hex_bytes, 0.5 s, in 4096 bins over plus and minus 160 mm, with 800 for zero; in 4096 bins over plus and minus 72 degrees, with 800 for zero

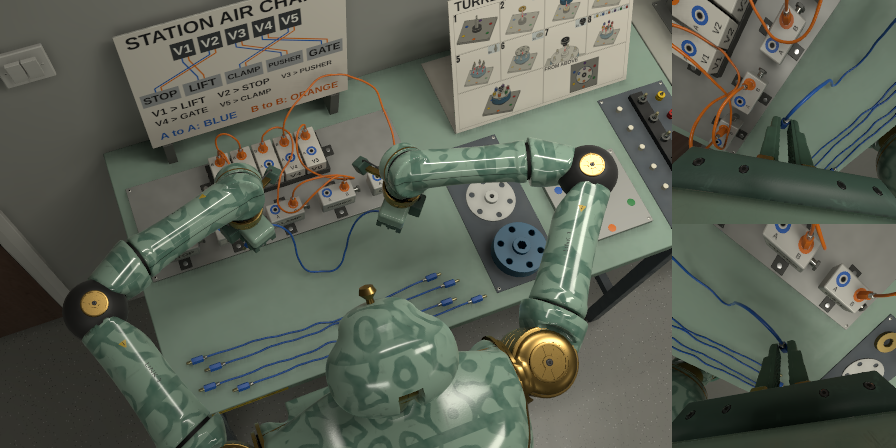R 154 1356 595, 0 100 1, 35 -1 94, 12. L -119 1343 545, 0 100 1, 68 0 -74, 12. Base. Camera 1461, 3 92 39, 100 -3 0

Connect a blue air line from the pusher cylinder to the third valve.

BCA876793747ACCA90FEFBC04FC74E882AD162BFFF800800800
